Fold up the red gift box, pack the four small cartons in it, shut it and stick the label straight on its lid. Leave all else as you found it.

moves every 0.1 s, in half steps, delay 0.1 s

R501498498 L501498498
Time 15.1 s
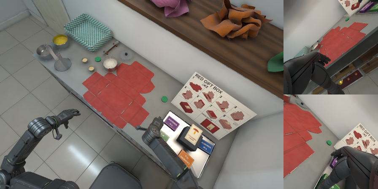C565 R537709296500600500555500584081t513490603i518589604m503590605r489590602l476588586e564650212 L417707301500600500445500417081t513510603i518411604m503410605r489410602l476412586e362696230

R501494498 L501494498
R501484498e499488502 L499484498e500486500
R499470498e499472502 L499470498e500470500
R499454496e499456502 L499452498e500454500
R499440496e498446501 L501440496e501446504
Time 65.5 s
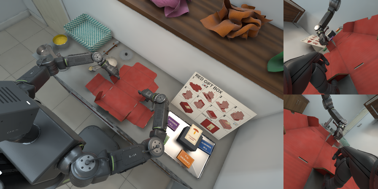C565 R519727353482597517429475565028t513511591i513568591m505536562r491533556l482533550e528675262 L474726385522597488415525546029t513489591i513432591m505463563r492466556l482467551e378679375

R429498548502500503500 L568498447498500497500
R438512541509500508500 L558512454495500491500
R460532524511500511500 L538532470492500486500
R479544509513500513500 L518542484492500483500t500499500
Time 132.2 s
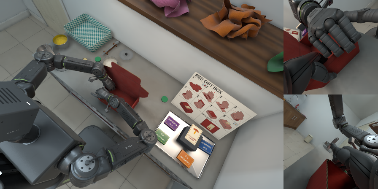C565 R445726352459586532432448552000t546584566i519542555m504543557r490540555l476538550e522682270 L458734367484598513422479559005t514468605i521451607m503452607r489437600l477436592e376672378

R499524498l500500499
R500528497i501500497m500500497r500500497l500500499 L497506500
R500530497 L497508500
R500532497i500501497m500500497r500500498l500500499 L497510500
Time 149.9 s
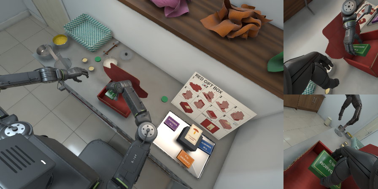C565 R470721353500600500417500555059t513505605i518577605m503577605r490577602l477573591e518664275 L426693364521597515422526443036t513485604i518437605m503436606r490436602l477434592e332643314

R501588494
R502564496
R501534497
R501514497500500500500
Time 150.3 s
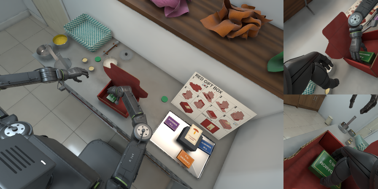C565 R470734353500600500417500555059t513505605i518577605m503577605r490577602l477573591e514671275 L426693364521597515422526443036t513485604i518437605m503436606r490436602l477434592e332643314

hold
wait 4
R502498496t501516499i499490500r501497500
hold
hold
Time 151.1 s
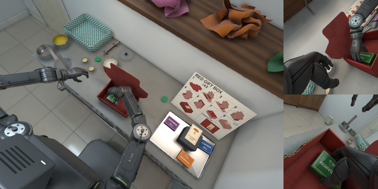C565 R470735353500600500417500555059t513504605i517576605m503577605r490577602l477573591e514671274 L426693364521597515422526443036t513485604i518437605m503436606r490436602l477434592e332643314

hold
Rt500513500i500493501m500496500r500498500
Rt500504500i500498500m500499500r500499500
Rt500499500i500501500m500501500r500501500
Rt500499500i500501500m500502500r500502500l500502500
Rt500499500i500502500m500502500r500503500
Rt500498500i500502500m500503500r500503500
Rt500494500i500505500m500505500r500506500l501504499
Rt500492500i500507500m500507500r500507500l500509497
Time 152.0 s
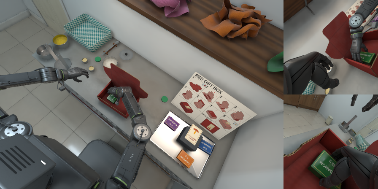C565 R470735353500600500417500555066t513501604i517579605m503580605r490580602l477575591e514671274 L426693364521597515422526443036t513485604i518437605m503436606r490436602l477434592e332643314

Ri500505500m500505500r500505500l500509496
hold
R501490497
R501450497t499500500
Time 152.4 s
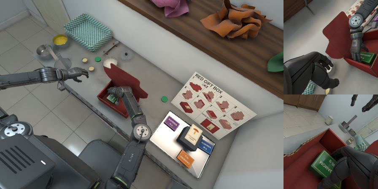C565 R470735353500600500417500555079t513494604i517585605m503585605r490585602l477582589e514671274 L426693364521597515422526443036t513485604i518437605m503436606r490436602l477434592e332643314

R501406497
R502372496e537428504
R506364491500504500500
R531384474500516500500
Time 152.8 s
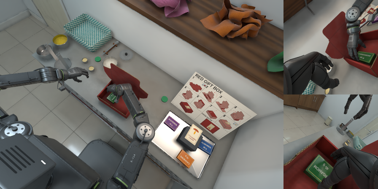C565 R470720353500600500417500555079t512494604i517585605m503585605r490585602l477582589e520661274 L426693364521597515422526443036t513485604i518437605m503436606r490436602l477434592e332643314

R558416456500528500500
R582452440500540500500
R594478432498546501500e592464421
R598492427498548501500e586466416
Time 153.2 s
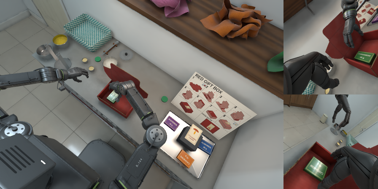C565 R480706346501600501427500569079t512494604i517585605m503585605r490585602l477582589e535653265 L426693364521596515422526443036t513485604i518437605m503436606r490436602l477434592e332643314

R598498427498550501500
R598500427498550501500
R601500427498550501500
R601498427500550500500
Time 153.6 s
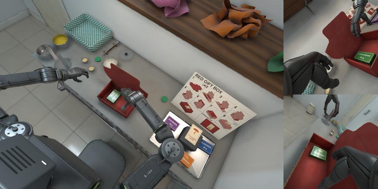C565 R498706333500600500453500588079t512494604i517585605m503585605r490585602l477582589e547648250 L426693364521597515422526443036t513485604i518437605m503436606r490436602l477434592e332643314

R601500427500550500500
R601500432500550500500e537492412
R603500438500548500500
R606498446500548500500
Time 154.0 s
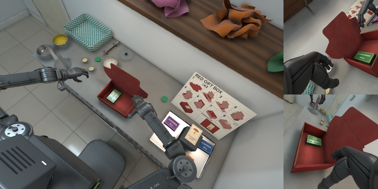C565 R513706323500600501477499597079t512494604i517585605m503585605r490585602l477582589e555647234 L426693364521597515422526443036t513485604i518437605m503436606r490436602l477434592e332644314

R609498453500550500500
R613498460498550501500
R616500465497550499500
R616500468499550498500e508494454
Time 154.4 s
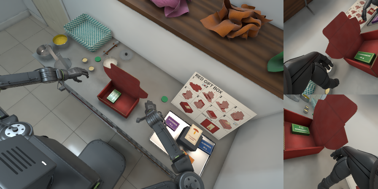C565 R534706315499600500509500600079t512494604i517585605m503585605r490585602l477582589e557648222 L426693364521597515422526443036t513485604i518437605m503436606r490436602l477434592e332644314

R617500470499550498500
R617498470500550500500
R619498468500550500500
R617498467502550499500
